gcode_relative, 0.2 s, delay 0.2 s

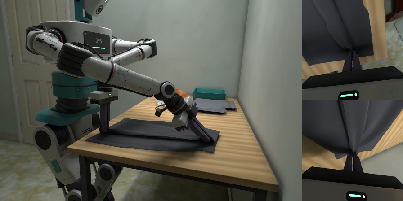R 683 -78 812, 57 38 -72, 5 87 50, 4. L 266 -142 809, 0 -3 -100, -6 -100 3, 4. Base. Camera 740 -836 1120, -35 91 -22, 93 36 2

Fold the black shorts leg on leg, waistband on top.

T1 G91 G1 X0.5 Y-2.9 Z-0.1 A0.0 B0.0 C0.0 S1.6
T2 G91 G1 X-0.3 Y-4.3 Z-0.5 A-0.9 B0.1 C0.0 S0.0
